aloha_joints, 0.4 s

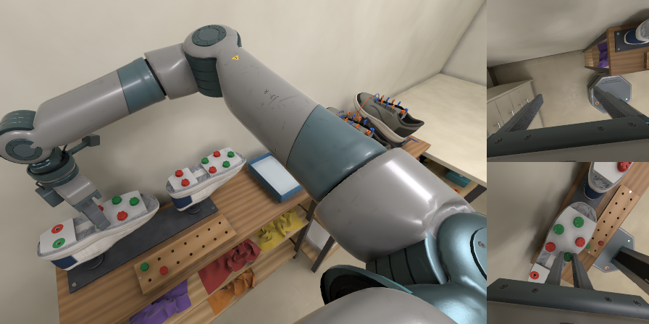R joints 101 3 -105 91 101 -76 151, 556 95 177, 0 0 -100, -91 -41 0, 21. L joints 137 86 -120 115 100 -104 30, 427 533 296, 0 0 -100, 0 -100 0, 128. Torso joints 732. Base. Head -33 44. Camera 123 -42 653, 60 -40 -69, -55 -83 0
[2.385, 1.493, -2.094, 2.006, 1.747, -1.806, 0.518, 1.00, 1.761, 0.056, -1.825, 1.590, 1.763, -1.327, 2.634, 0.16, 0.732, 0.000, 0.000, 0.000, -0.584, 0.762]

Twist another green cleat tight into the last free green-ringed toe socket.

[2.385, 1.493, -2.095, 2.006, 1.747, -1.806, 0.518, 1.00, 1.760, 0.055, -1.826, 1.586, 1.764, -1.327, 2.645, 0.24, 0.732, 0.000, 0.000, 0.000, -0.584, 0.762]
